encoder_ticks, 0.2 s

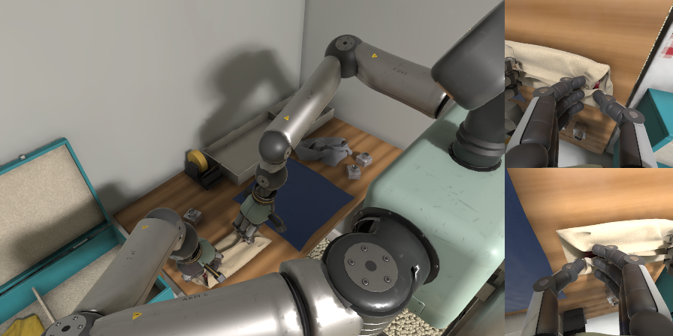R joints 97 3 -115 104 -57 -10 101, 452 80 50, 17 16 -97, 1 99 17, 12, tips 0 -16 145, 23 14 146, 0 14 147, -23 14 147. L joints 97 65 -118 122 -51 -7 53, 458 244 51, 17 -27 -95, 1 96 -28, 12, tips 0 16 145, 23 -14 147, 0 -14 146, -23 -14 147. Torso joints 707. Base. Camera -5 495 886, 53 -50 -69, -70 -71 -3
3154,2084,745,3234,1397,1930,3192,12,0,-16,145,23,14,146,0,14,147,-23,14,147,3149,2785,703,3432,1473,1963,2649,12,0,16,145,23,-14,147,0,-14,146,-23,-14,147,707,0,0,2048

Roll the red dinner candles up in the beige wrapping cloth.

3154,2085,745,3236,1397,1929,3194,16,0,-17,145,23,16,146,0,17,147,-23,16,147,3150,2787,704,3435,1471,1963,2651,16,0,17,145,23,-16,147,0,-16,146,-23,-16,147,707,0,0,2048
